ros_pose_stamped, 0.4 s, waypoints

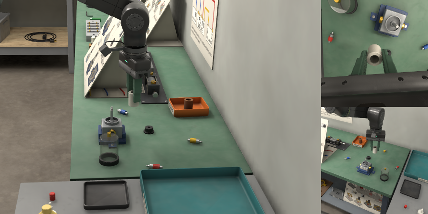R 587 -145 154, 0 0 -100, -31 95 0, 29. Base. Camera 395 -1542 752, 17 90 -41, 98 -17 4
pose: {position: {x: 0.5870, y: -0.1451, z: 0.1539}, orientation: {x: -0.159, y: 0.987, z: -0.001, w: 0.001}}
gripper: {position: 0.0289}
base: {forward: 0.0000, left: 0.0000, turn_left: 0.000}

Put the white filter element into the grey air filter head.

pose: {position: {x: 0.5305, y: -0.1074, z: 0.1486}, orientation: {x: -0.241, y: 0.971, z: 0.000, w: 0.000}}
gripper: {position: 0.0005}
base: {forward: -0.0003, left: 0.0000, turn_left: 0.000}
